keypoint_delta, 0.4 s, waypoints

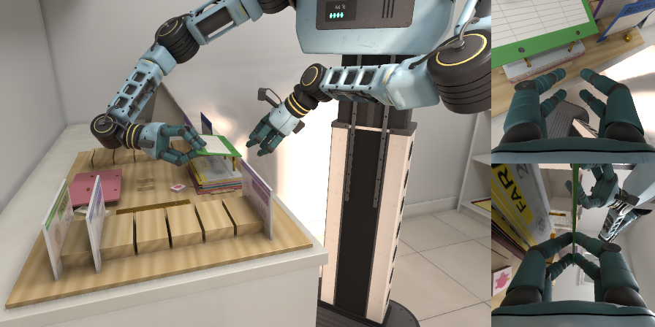R -114 237 757, 97 15 -17, 16 -99 5, 0, tips 19 -5 130, 19 6 130, -19 5 130, -19 -5 130. L 26 254 839, -62 71 32, 20 -25 95, 19, tips 19 18 131, 19 -18 131, -19 -18 131, -19 18 131. Base. Camera 1140, -1 34 94, 100 2 0

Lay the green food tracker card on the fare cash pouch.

R501505500500500500500500500t500533473i500455451m500455451r500544454 L500500500501499504499501496t500500500i500500500m500500500r500500499 B500500500
